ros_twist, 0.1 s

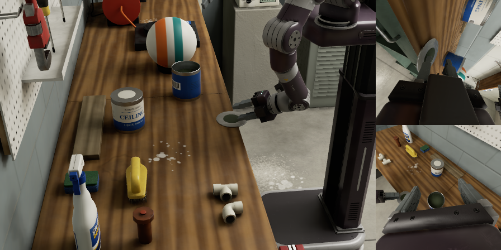R 489 -71 1232, 62 54 -57, 75 -62 23, 94. L 355 177 905, 78 -46 -43, 39 -18 90, 36. Camera 643 1696 1795, -6 -85 -52, -100 8 -2

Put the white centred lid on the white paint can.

right_twist: {linear: {x: -0.001, y: 0.004, z: 0.000}, angular: {x: 0.00, y: 0.00, z: 0.00}}
right_gripper: {position: 0.094}
left_twist: {linear: {x: -0.072, y: 0.071, z: -0.003}, angular: {x: -0.33, y: -0.58, z: -0.25}}
left_gripper: {position: 0.044}
